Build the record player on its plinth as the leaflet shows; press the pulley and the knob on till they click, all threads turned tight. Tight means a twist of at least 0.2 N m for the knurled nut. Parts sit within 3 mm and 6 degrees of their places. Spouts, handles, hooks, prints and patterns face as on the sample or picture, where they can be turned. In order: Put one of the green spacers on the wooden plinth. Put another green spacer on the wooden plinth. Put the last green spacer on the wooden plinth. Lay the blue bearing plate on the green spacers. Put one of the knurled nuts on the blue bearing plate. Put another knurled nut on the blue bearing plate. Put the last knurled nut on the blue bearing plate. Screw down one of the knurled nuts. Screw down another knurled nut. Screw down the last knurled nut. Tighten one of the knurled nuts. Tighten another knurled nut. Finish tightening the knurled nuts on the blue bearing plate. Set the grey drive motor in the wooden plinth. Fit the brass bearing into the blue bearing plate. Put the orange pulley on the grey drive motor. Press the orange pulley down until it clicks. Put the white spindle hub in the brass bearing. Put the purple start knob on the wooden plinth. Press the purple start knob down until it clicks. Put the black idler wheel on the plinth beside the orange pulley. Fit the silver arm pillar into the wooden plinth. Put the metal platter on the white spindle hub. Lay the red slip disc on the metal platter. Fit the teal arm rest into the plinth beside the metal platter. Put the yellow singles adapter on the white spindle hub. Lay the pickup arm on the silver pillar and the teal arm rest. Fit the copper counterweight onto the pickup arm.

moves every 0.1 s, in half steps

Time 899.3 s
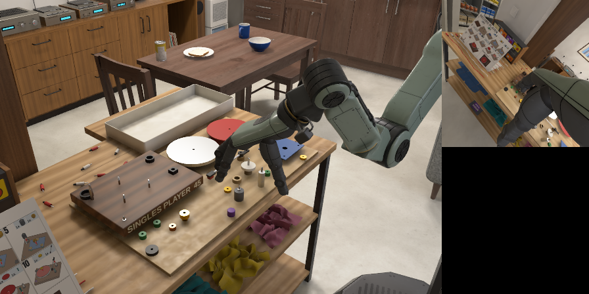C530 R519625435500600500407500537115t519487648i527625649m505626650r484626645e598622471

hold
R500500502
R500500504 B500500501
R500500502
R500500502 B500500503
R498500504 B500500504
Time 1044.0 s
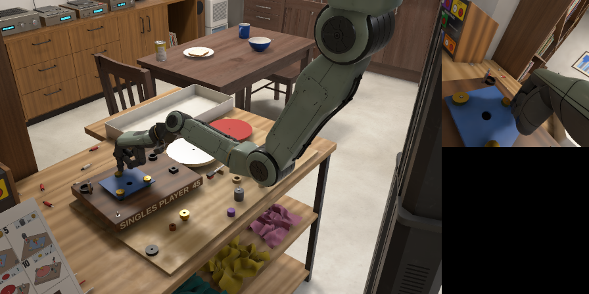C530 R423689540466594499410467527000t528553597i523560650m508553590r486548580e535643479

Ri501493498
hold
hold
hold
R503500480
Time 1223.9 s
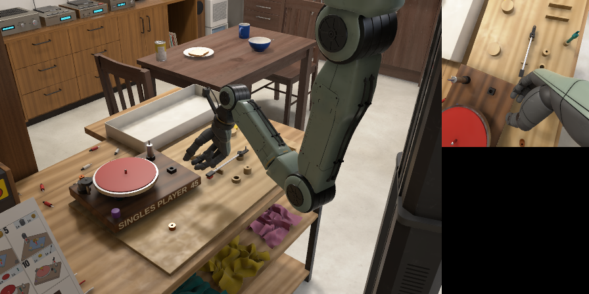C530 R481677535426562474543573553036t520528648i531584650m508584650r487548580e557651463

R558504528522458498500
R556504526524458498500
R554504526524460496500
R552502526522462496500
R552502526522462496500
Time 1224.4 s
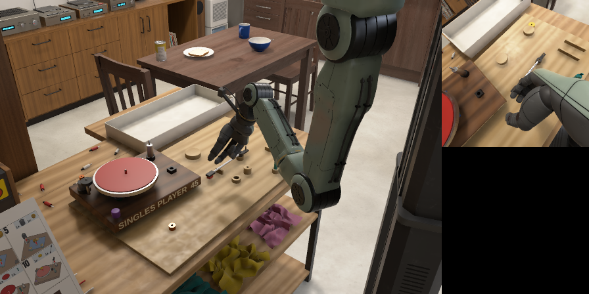C530 R498678542441571461517558580037t520528648i531584650m508584650r487548580e561651463

R550504524522462496500
R550504524523464494500
R550502524523464494500
R551502522523464494500
R551504522523464494500
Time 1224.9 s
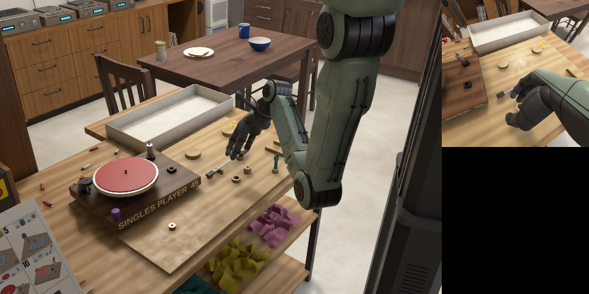C530 R513679549459582460488539592037t520528648i531584650m508584650r487548580e562651465

R551502522523464492500
R551502522525464492500
R553502522525464492500
R555504522525464490500
R555504522527462490500
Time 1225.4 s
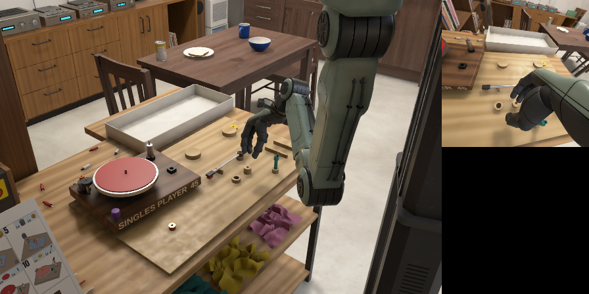C530 R529680556479593470458519589037t520528648i531584650m508584650r487548580e564651467

R557504522529460490500
R559504522529460488500
R559504522529462486500
R557504522527464486500
R547504517523470490500
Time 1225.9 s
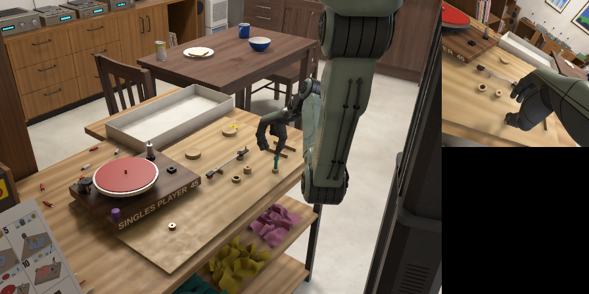C530 R545682563497600492429503570037t520528648i531584650m508584650r487548580e566650468

R533504512517478493500
R518502505508488495500
hold
R500498500
R500500500500500500500
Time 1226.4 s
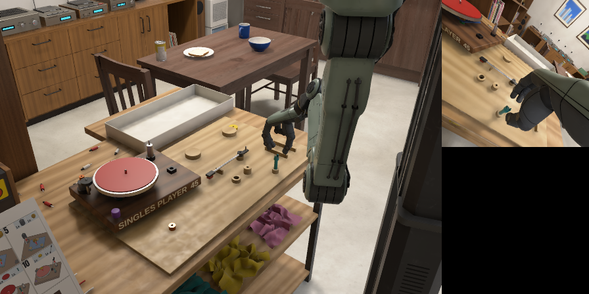C530 R550682565501600500422501563037t520528648i531584650m508584650r487548580e567650469

hold
R500502500i500498500m500499500
R498516502t500504500i500495500m500495500
R496530502i500495500
R498534502i500495500m500495500
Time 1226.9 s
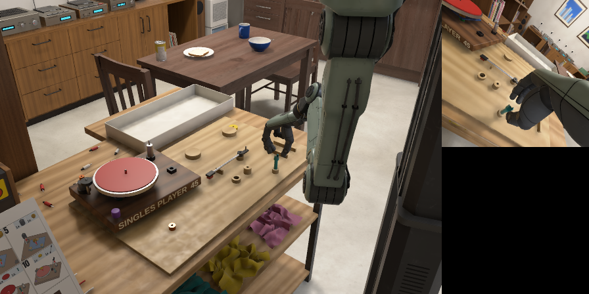C530 R550687565501600499422501563028t520532648i531579650m508580650r487548580e567651468

R498532502502500502500t500503500i500495500m500495500
R500530500t500503500i500495500m500495500
R500524498t500503500i500495500m500495500
R500514500t500503500i500494500m500495500
Rt500504500i500494500m500495500
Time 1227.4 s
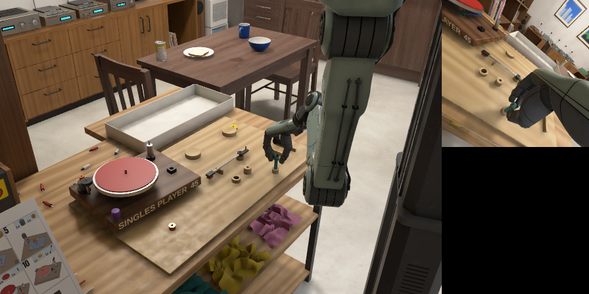C530 R550693566500600500422500562016t520535648i531571650m508572650r487548580e567651467

Ri500494500m500495500
Rt499504500i500494500m500495500
Rt499501500i500494500m500495500
Rt500502499i499498499m500499499
Rt501509498i499497498m499497498r500501498
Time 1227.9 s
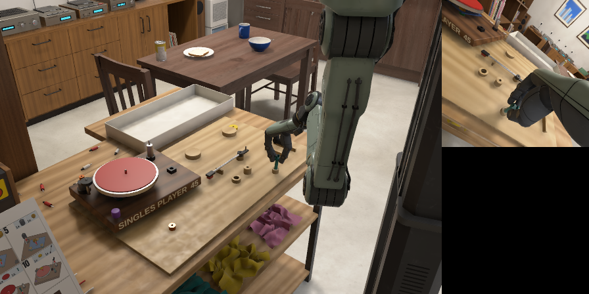C530 R550693566500600500422500563010t519537649i531565650m508567650r487548580e567651467

Rt502515496i498495497m499495497r500500496
Rt502516495i498493497m499494497
Rt502515496i498492497m500493497r500500496
Rr500500497
Rt501509498i499494498m500495498r500500497
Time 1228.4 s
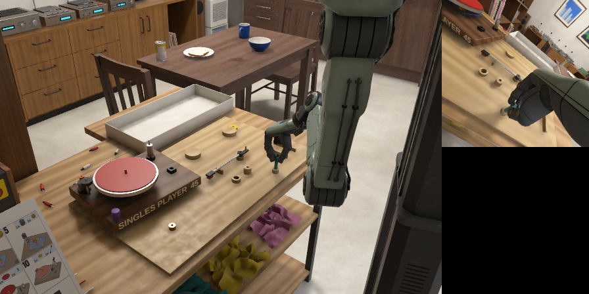C530 R550693566500600500422500563007t520540648i531566650m508567650r487548574e567651467

Rr500501497
R498496500r500501497
R494474498r500501497
R482454497
R447458490500502500500t501510497r500501497
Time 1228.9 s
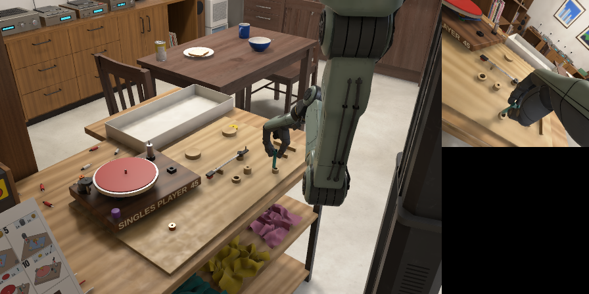C530 R546686565500600500422500563008t520539648i531565650m508567650r487550570e567651467

R409474484500506500500t501511497m500494498
R395484481500506500500t501512497i498493498r500501498
R393486480500506500500t502513496m500493497r500501499
R395486481500506500500t502515495i498492497m499492496
R395484481500506502500t502515496
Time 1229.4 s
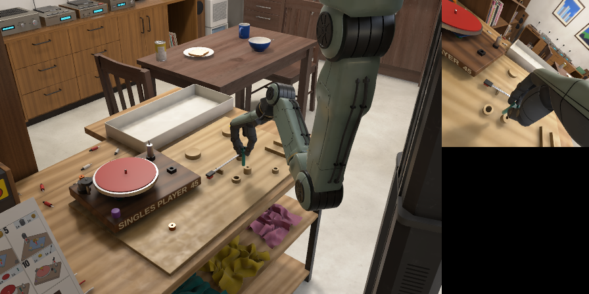C530 R517682559501600500426501567007t520540648i531565650m508567650r487551567e563651464

R395484481500506502500
R395486481500506502500
R393486480500504502500
R395486481502504502500
R395484481502506502500
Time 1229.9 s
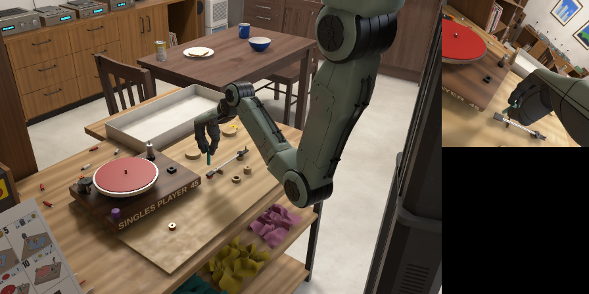C530 R488678554501600500430500571007t520540649i531565650m508567650r487551567e556650467

R395486481500506502500
R397486481500506502500
R401486481500506502500
R419488484
R443490490500502500500
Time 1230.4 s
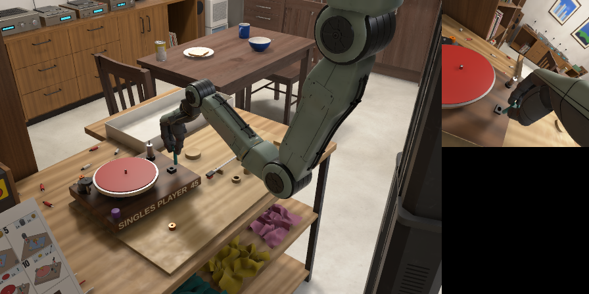C530 R462674549501600500434500575007t520540649i531565650m508567650r487551567e544647473

R470494494
hold
R502500500500500502500
hold
hold
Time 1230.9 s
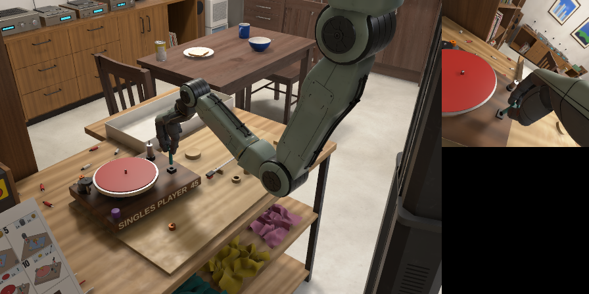C530 R460674548500600500434500575007t520540649i531565650m508567650r487551567e542647474

hold
R500514500
R500524498
R500524498
R500518498
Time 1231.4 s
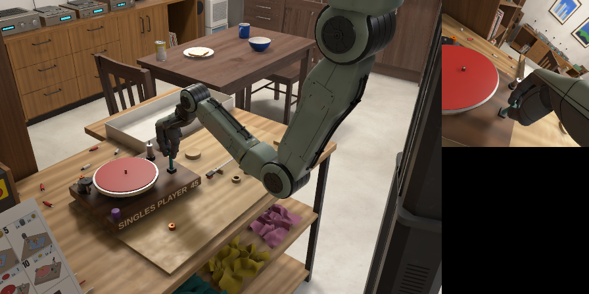C530 R460678548500600500434500575007t520540649i531565650m508567650r487551567e543647473

R500516500
R500514500
R500510500
hold
hold
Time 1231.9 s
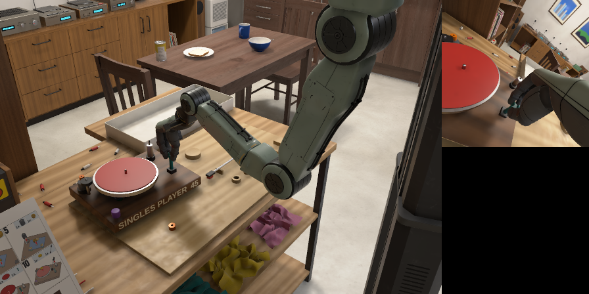C530 R460680548500600500434500575007t520540649i531565650m508567649r487551567e543647472

R500512500
R500520502
Rt501515495m500494497
R500510500
hold
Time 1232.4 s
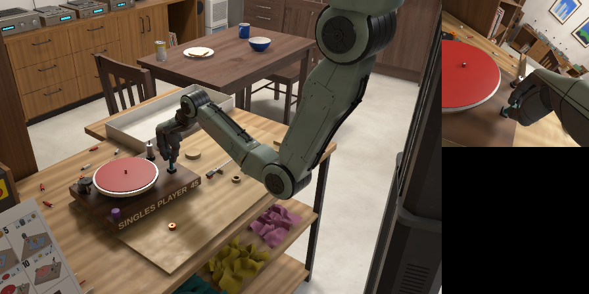C530 R460682549500600500434500575007t519540648i531565650m508567649r487551567e544647472

hold
R500502500t501511497i499495498m500495498
R500500500t500504499i500498499m500498499
R500500500t500499500i499500500m499500500
Ri500501500m500501500
Rt500499500
R500496500i500501500m500501500
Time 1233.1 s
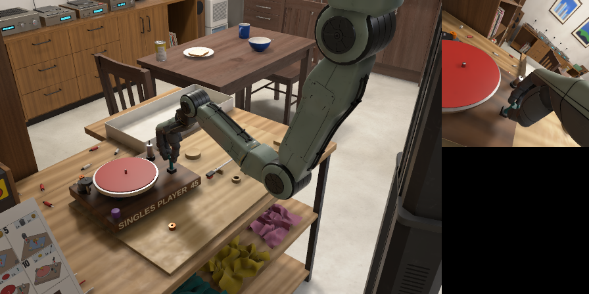C530 R460682549500600500434500575011t519538648i531567650m508569650r487551567e543647472

R500482500t500497500i500503500m500503500
R500466500t500497500i499504500m500504500
R500456500t500498500r500499501
R498460502t501500500i500505500m500503500r500498506
R491474511t500502500r500497508
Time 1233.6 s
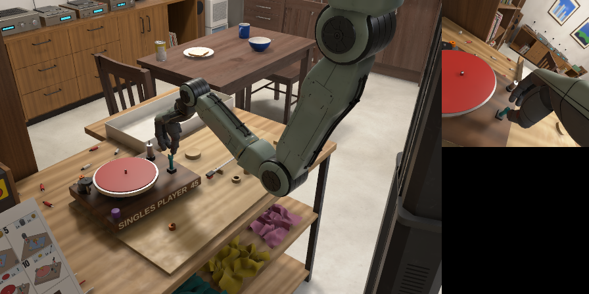C530 R459673549500600500434500575018t520535648i531573650m508574650r487549571e542647474

R482490521r500498508
R485502517t500502500r500500506
R493512508r500500504
R500516502
R502518498
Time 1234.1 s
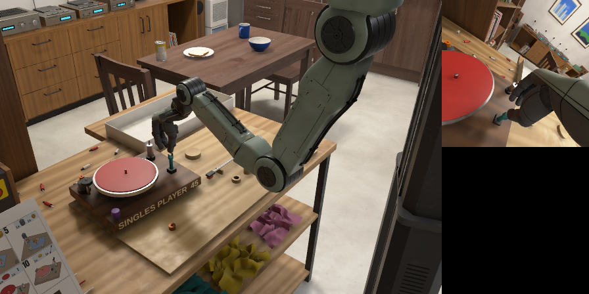C530 R457675552500600500434500575017t520537648i531574650m508574650r487548579e539645477

R500518498r500500501
R500516500
R500516500
hold
Rt502499501
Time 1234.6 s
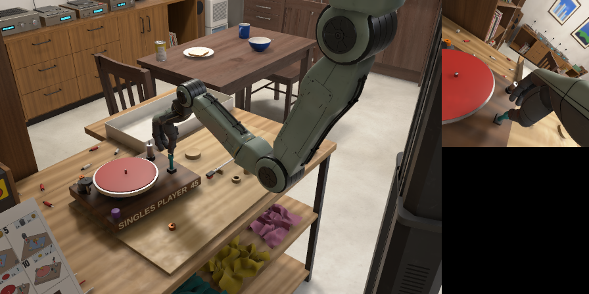C530 R457676552500600500434500575016t518539648i531574650m508574650r487548580e539645476

hold
hold
R500506498t503498501
R500496500
R503482508t503498501
R511464517t501499500
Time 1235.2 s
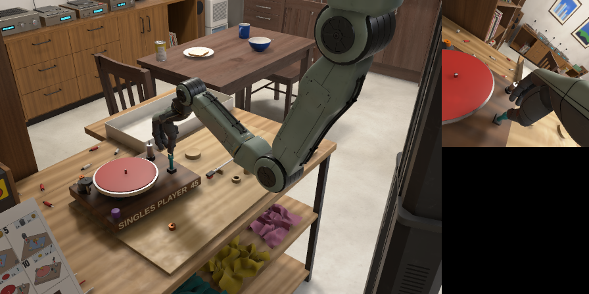C530 R457674553500600500434500575018t521537649i531574650m508574650r487548580e539645477

R516450525t499501500
R518444529
R514452525
R511466519
R505484508
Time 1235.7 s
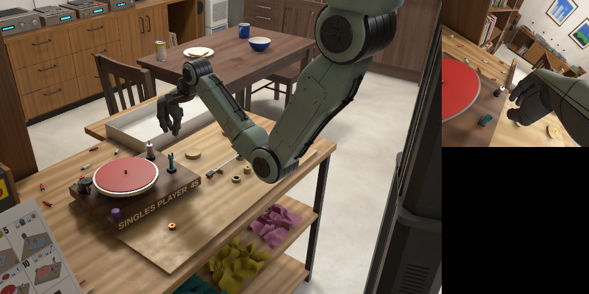C530 R461662559500600500434500575017t520538649i531574650m508574650r487548580e537643483

hold
hold
R500500500
hold
Rt499495501i499508502m500497497
Rt499479503i497524504m499484483
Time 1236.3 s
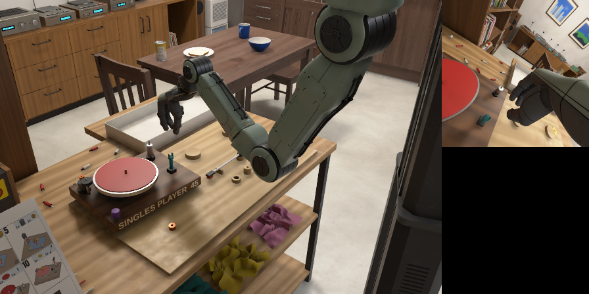C530 R461661559500600500434500575022t519535650i530580652m508572647r487548580e536643483

Rt499462501i496539501m499479462
Rt500458497i493539496m500486453
Rt501470496i493526495m501494465
Ri494511496
Rm501499493
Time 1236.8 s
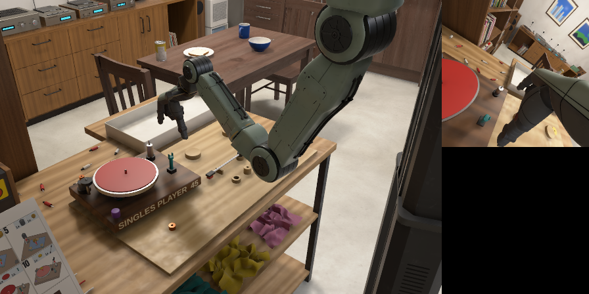C530 R461661559500600500434500575080t520488648i521622649m508551594r487548580e536643483

Rm500501495
Rm500501496
Ri499505498
hold
hold
B499500496
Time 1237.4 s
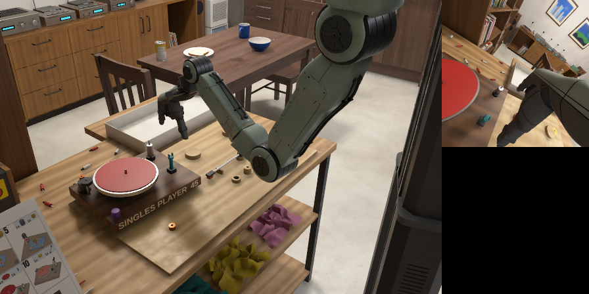C530 R461661560500600500434500575079t520487648i520620650m508552590r487548580e536643483

B495500488
B491500477
R504498500 B487500466
R506498502 B483501457
B480501450
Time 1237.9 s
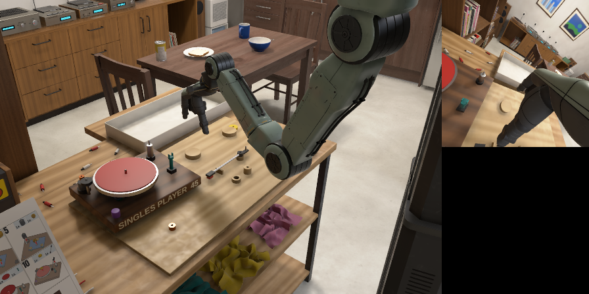C530 R483661571500600500444500583080t520487648i520620650m508552590r487548580e546642486

B478501446
B476501442
B475501439
B476501438
B477501441
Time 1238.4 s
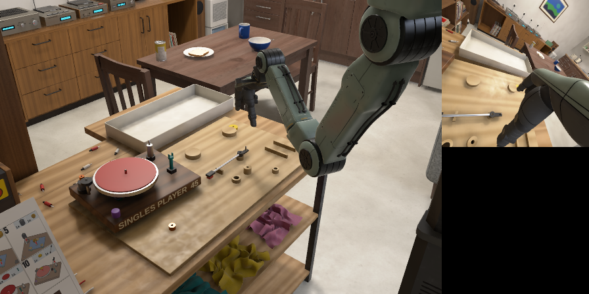C530 R526661586500600500464500593080t520487648i520620650m508552590r487548580e568642488

R500500500 B478501445
B480501451
B483501459
R498500500 B487501468
R496500500 B491500478
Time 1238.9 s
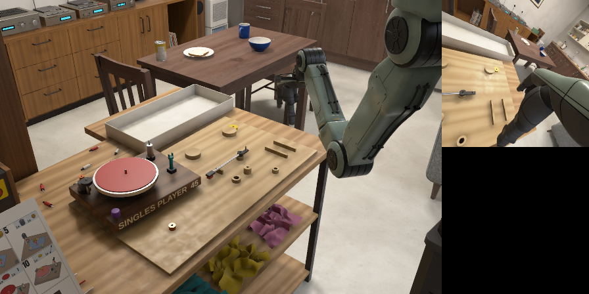C530 R559661589500600500480500598080t520487648i520620650m508552590r487548580e585643486

B496500489
R494502500 B500500494
B506500489
B512500477
R502500504 B518500465
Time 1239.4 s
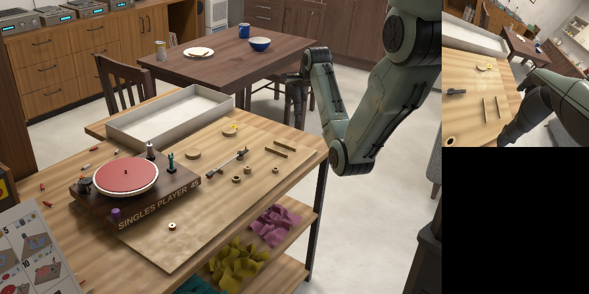C530 R566661594500600500486500599080t520487648i520620650m508552590r487548580e587643489

B523499456
R502502502 B527499448
B529499444
B530499441
R502500500 B530499441
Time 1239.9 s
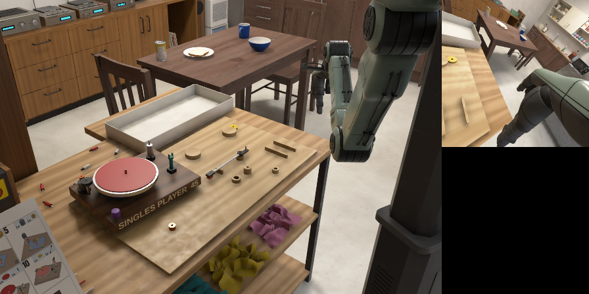C530 R592661612500600500506500600080t520487648i520620650m508552590r487548580e591643504

B529499444
B526499449
B522499456
R498498498 B517499466
B511500479
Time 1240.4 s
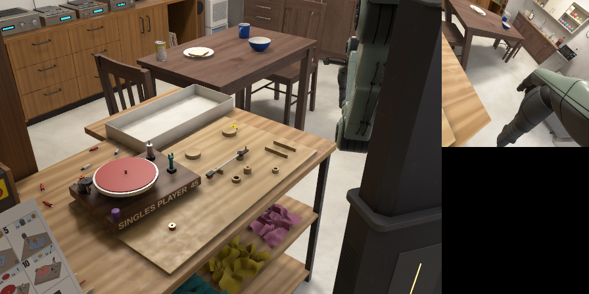C530 R616661623500600500523500597080t520487648i520620650m508552590r487548580e597643517

R498498498 B505500491
R496498498
hold
hold
hold
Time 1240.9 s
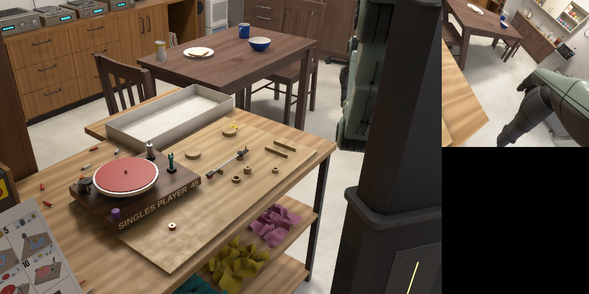C530 R616661623500600500524500597080t520487648i520620650m508552590r487548580e597643518

hold
hold
hold
hold
hold
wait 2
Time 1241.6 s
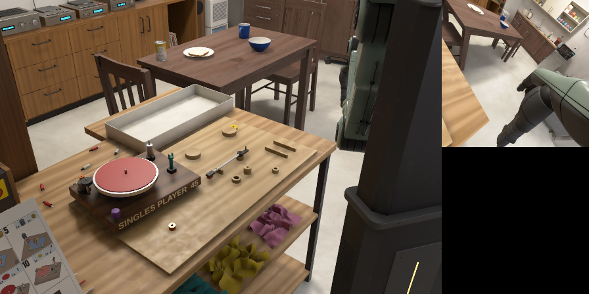C530 R616661623500600500524500597080t520487648i520620650m508552590r487548580e597643518

R500504500
R500516500e500516500
R500532500e500534500
R500544500e500542498
R500550500e498542496
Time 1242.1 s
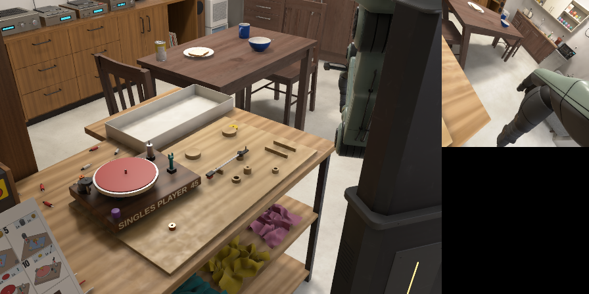C530 R616667623500600500524500597080t520487648i520620650m508552590r487548580e597649517

R500546500e500542498
R500542500e500542500
R500536500e500540502
R500524500e502536504
hold
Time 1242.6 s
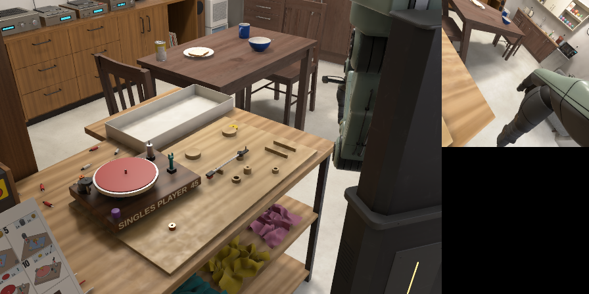C530 R616678623500600500524500597080t520487648i520620650m508552590r487548580e597660518

hold
hold
hold
hold
hold
hold
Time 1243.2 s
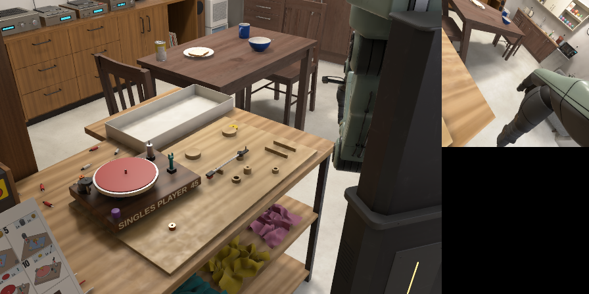C530 R616678623500600500524500597080t520487648i520620650m508552590r487548580e597660518

hold
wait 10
R474504504500492500500t500506501i500501500
R443510512500482500500t500509501i500497500
R419516518500472500500t500511501i500493500
R404520521500468500500t500510500i500491500
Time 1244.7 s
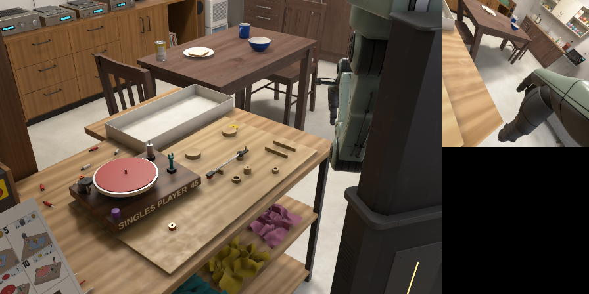C530 R605680625500600500511500599068t520496649i520615650m508552590r487548580e594660518

R400522523500466500500t500511500i500491500
R398520523500464500500t500511500i500490500
R398520523500464502500t500509497i500490495
R398520523502466502500t500510490i500490490
R398520523502466502500t501510484i501491486
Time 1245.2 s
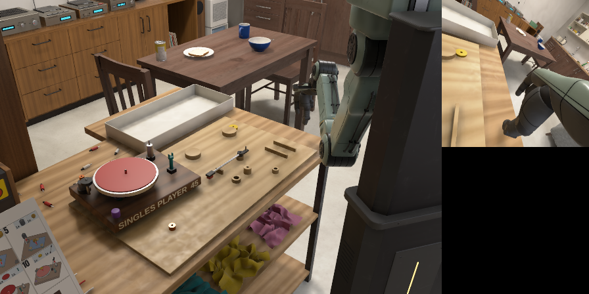C530 R577686632501600500478500597042t520514645i520598645m508552590r487548580e588658523

R398520523500466502500t501507486i502492485
R400520523500466502500t501505490i501496492
R400520523502466502500t501504495i500500499
R398520523502464502500i500499498
R398520523500464500500t501501499i501498498
